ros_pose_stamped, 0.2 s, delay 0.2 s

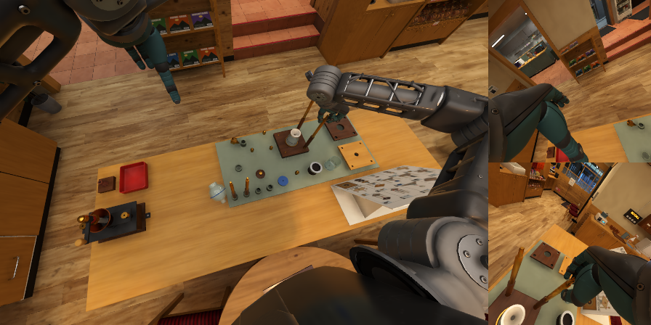R 393 -510 272, 0 0 -100, -35 -94 0, 19, tips 15 30 124, 24 65 125, 6 64 124, -10 42 60. L 531 -39 564, 0 0 -100, -100 0 0, 96, tips 15 12 123, 21 -106 124, 4 -106 125, -13 -107 122. Head -31 67. Camera 210 -30 795, 33 -20 -92, -52 -86 0
right_pose: {position: {x: 0.3926, y: -0.5105, z: 0.2720}, orientation: {x: 0.984, y: -0.179, z: 0.000, w: 0.001}}
right_gripper: {position: 0.0193}
right_thumb: {thumb_x: 0.0151, thumb_y: 0.0299, thumb_z: 0.1241}
right_index: {index_x: 0.0237, index_y: 0.0648, index_z: 0.1249}
right_middle: {middle_x: 0.0060, middle_y: 0.0636, middle_z: 0.1244}
right_ring: {ring_x: -0.0099, ring_y: 0.0416, ring_z: 0.0603}
left_pose: {position: {x: 0.5315, y: -0.0385, z: 0.5638}, orientation: {x: 0.707, y: -0.707, z: 0.000, w: 0.000}}
left_gripper: {position: 0.0960}
left_thumb: {thumb_x: 0.0151, thumb_y: 0.0120, thumb_z: 0.1231}
left_index: {index_x: 0.0211, index_y: -0.1057, index_z: 0.1242}
left_middle: {middle_x: 0.0040, middle_y: -0.1062, middle_z: 0.1253}
left_ring: {ring_x: -0.0125, ring_y: -0.1069, ring_z: 0.1216}
head: {pan: -0.541, tilt: 1.171}

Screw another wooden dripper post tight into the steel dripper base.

right_pose: {position: {x: 0.3917, y: -0.5118, z: 0.2714}, orientation: {x: 0.962, y: 0.272, z: 0.001, w: -0.001}}
right_gripper: {position: 0.0201}
right_thumb: {thumb_x: 0.0152, thumb_y: 0.0290, thumb_z: 0.1241}
right_index: {index_x: 0.0237, index_y: 0.0645, index_z: 0.1252}
right_middle: {middle_x: 0.0066, middle_y: 0.0643, middle_z: 0.1254}
right_ring: {ring_x: -0.0099, ring_y: 0.0400, ring_z: 0.0652}
left_pose: {position: {x: 0.5312, y: -0.0388, z: 0.5637}, orientation: {x: 0.707, y: -0.707, z: 0.000, w: 0.000}}
